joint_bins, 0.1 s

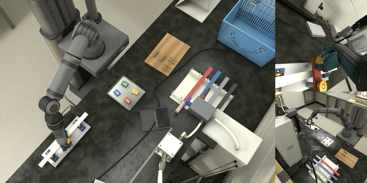R joints 29 33 -48 85 55 46 -53, 342 -461 54, 0 0 -100, 74 -67 0, 21, tips 13 22 104, 20 57 105, 5 56 105. Torso joints 518. Base. Camera 726 -457 1222, -22 29 -93, 79 61 0

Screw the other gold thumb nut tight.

128 128 128 128 128 128 128 13 128 132 125 127 126 127 128 126 126 128 128 128 128
